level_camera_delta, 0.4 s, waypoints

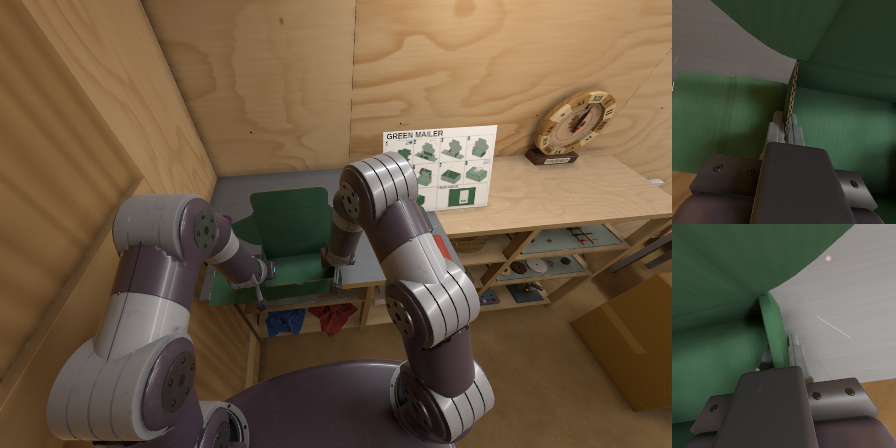R -1 689 456, -5 90 43, 99 1 10, 15. L -223 687 419, -8 85 53, 99 1 13, 6. Base. Camera 1610, 0 74 67, 100 0 0

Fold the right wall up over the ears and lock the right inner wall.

R500512500501500499498 L499504499501501499494 B500500500
